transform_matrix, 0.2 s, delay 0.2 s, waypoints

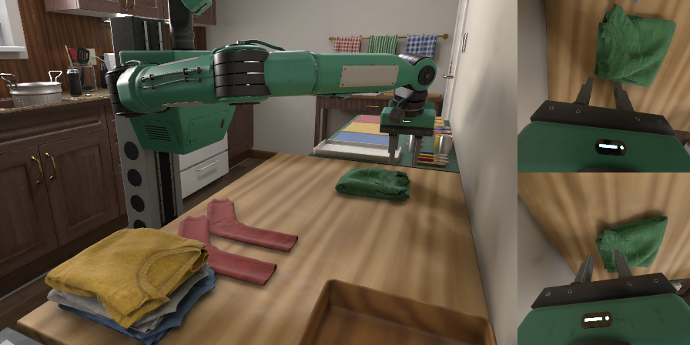R 728 -58 110, 0 21 -98, -100 0 0, 40. L 723 84 109, 0 -21 -98, -100 -2 0, 40. Base. Camera 778 -946 352, -42 85 -32, 90 44 -1
right matrix: 0.002 -1.000 0.004 0.728 -0.978 -0.001 0.211 -0.058 -0.211 -0.005 -0.978 0.110; gripper: 0.040
left matrix: 0.017 -1.000 0.001 0.723 -0.978 -0.017 -0.207 0.084 0.207 0.002 -0.978 0.109; gripper: 0.040
base: 0.000 0.000 0.000

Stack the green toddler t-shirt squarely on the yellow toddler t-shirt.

right matrix: 0.002 -1.000 -0.005 0.728 -0.979 -0.003 0.206 -0.057 -0.206 0.004 -0.979 0.111; gripper: 0.043
left matrix: 0.018 -1.000 0.000 0.721 -0.978 -0.017 -0.208 0.084 0.208 0.003 -0.978 0.109; gripper: 0.043
